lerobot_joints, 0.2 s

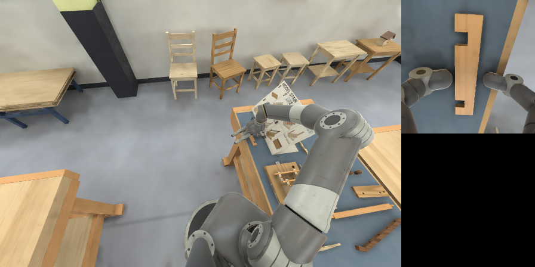R joints 1 65 36 85 -61 54 -103, 631 240 4, 0 0 -100, -78 63 0, 39, tips 0 -33 158, 30 125 157, 0 30 160, -30 125 157. Torso joints 871. Base. Camera -5 200 867, 42 33 -84, 62 -78 0
{"j1.pos": 1.0, "j2.pos": 64.8, "j3.pos": 35.7, "j4.pos": 84.7, "j5.pos": -61.0, "j6.pos": 53.8, "j7.pos": -103.1, "grip.pos": 26, "thumb_x.pos": 0.0, "thumb_y.pos": -32.6, "thumb_z.pos": 157.8, "index_x.pos": 30.3, "index_y.pos": 124.9, "index_z.pos": 156.7, "middle_x.pos": 0.0, "middle_y.pos": 30.1, "middle_z.pos": 159.8, "ring_x.pos": -30.3, "ring_y.pos": 124.8, "ring_z.pos": 156.7, "t1.pos": 871.4, "forward.pos": 0.0, "left.pos": 0.0, "turn_left.pos": 0.0}

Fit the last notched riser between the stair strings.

{"j1.pos": 1.0, "j2.pos": 64.8, "j3.pos": 35.6, "j4.pos": 84.6, "j5.pos": -61.0, "j6.pos": 53.8, "j7.pos": -103.1, "grip.pos": 20, "thumb_x.pos": 0.0, "thumb_y.pos": -27.6, "thumb_z.pos": 157.7, "index_x.pos": 30.3, "index_y.pos": 124.9, "index_z.pos": 156.7, "middle_x.pos": 0.0, "middle_y.pos": 25.1, "middle_z.pos": 159.8, "ring_x.pos": -30.3, "ring_y.pos": 125.1, "ring_z.pos": 157.3, "t1.pos": 871.4, "forward.pos": 0.2, "left.pos": 0.0, "turn_left.pos": 0.0}
